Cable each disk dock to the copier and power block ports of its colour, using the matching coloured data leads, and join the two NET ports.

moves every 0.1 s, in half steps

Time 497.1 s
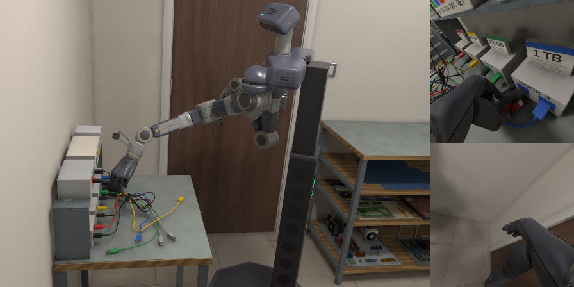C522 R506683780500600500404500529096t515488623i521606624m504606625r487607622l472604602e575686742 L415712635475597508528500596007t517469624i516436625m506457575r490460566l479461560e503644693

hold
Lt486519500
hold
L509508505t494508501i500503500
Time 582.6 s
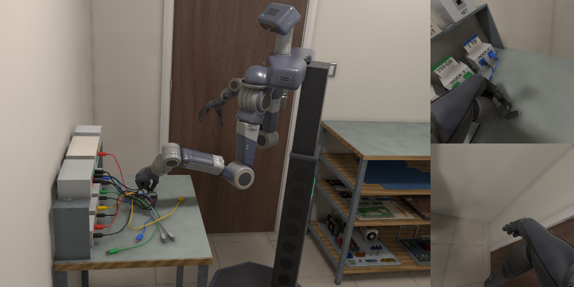C522 R506683780500600500404500529096t515488623i521606624m504606625r487607622l472604602e574686742 L451706624509597523594500466000t524455622i519447624m506455563r490457556l478458551e536685628

Lt491503503i497499502m500501512r500502510l501503508
Lt492502502
Li498501501
Lt497513500i498491499r500500502
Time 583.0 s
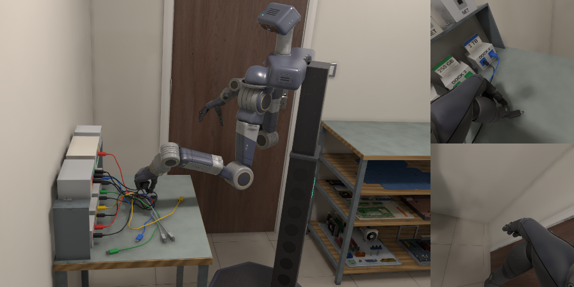C522 R506683780500600500404500529096t515488623i521606624m504606625r487607622l472604602e574686742 L451706624509597523594500466000t516458625i516445626m506456574r490460565l479461559e536685627

Lt499513500i499490499r500500501l500500501
hold
hold
hold
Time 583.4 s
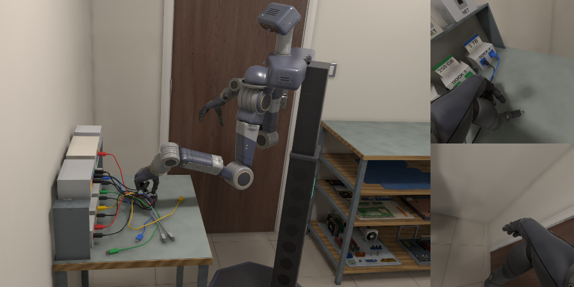C522 R506683780500600500404500529096t515488623i521606624m504606625r487607622l472604602e574686742 L451706624509597523594500466010t515471625i515435625m506456575r490460566l479461560e536685627

Lt500501500
L504500500503502499500
L509502499505506498500
L511502498507510498500
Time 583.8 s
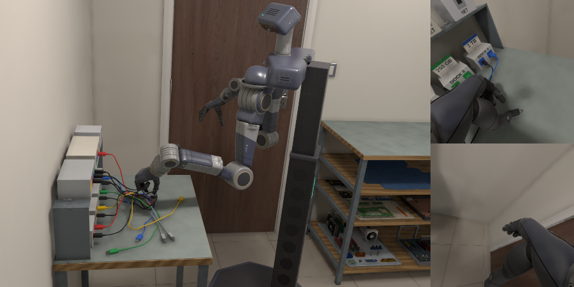C522 R506683780500600500404500529096t515488623i521606624m504606625r487607622l472604602e574686742 L452706624510596525593500463010t515471625i515435625m506456575r490460566l479461560e535685627

L513504499510510497500
L511506500510510497500
L509508499508510496500
L504510500508510496500
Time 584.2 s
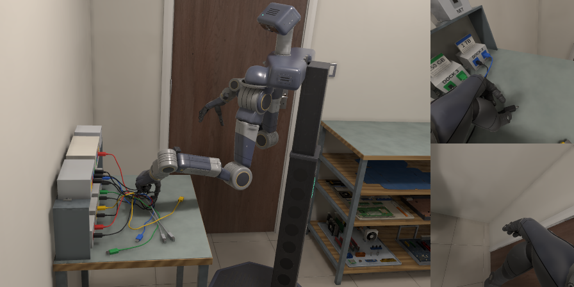C522 R506683780500600500404500529096t515488623i521606624m504606625r487607622l472604602e574686742 L454708624515594531590500456010t515471625i515435625m506456575r490460566l479461560e534684625

L503510499506508496500
L502510501503504497500
L502510501
L504508501
